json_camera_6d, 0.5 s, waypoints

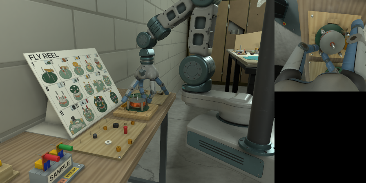R 43 31 941, 1 97 24, -50 -21 84, 18, tips 0 -19 158, 117 0 144, 0 19 158, -117 0 144. Base. Camera 317, -1 -97 -25
{"arm": {"position": [0.043, 0.031, 0.941], "rotation": [-0.864, 0.129, -0.487, -0.504, -0.208, 0.838], "gripper": 0.018, "thumb": [0.000, -0.019, 0.158], "index": [0.117, 0.000, 0.144], "middle": [0.000, 0.019, 0.158], "ring": [-0.117, 0.000, 0.144]}, "base": [0.000, 0.000, 0.000]}

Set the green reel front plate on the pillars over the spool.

{"arm": {"position": [0.043, -0.021, 0.928], "rotation": [-0.864, 0.129, -0.487, -0.504, -0.208, 0.838], "gripper": 0.018, "thumb": [0.000, -0.018, 0.158], "index": [0.124, 0.000, 0.138], "middle": [0.000, 0.018, 0.157], "ring": [-0.124, 0.000, 0.138]}, "base": [0.000, 0.000, 0.001]}
